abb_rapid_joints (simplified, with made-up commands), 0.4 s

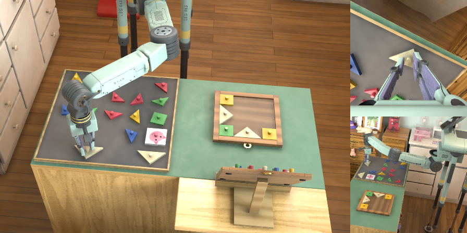R joints -21 102 94 66 77 91 -70, 848 -135 782, 0 0 -100, 43 -90 0, 21. Torso joints 524. Base. Camera 1782 208 2022, -66 -4 -75, -9 100 3
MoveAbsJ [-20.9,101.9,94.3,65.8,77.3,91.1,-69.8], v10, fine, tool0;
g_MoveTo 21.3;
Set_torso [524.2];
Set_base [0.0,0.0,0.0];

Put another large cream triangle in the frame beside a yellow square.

MoveAbsJ [-20.9,101.5,94.6,65.9,77.6,90.7,-69.9], v20, fine, tool0;
g_MoveTo 0.0;
Set_base [-0.1,0.2,0.0];
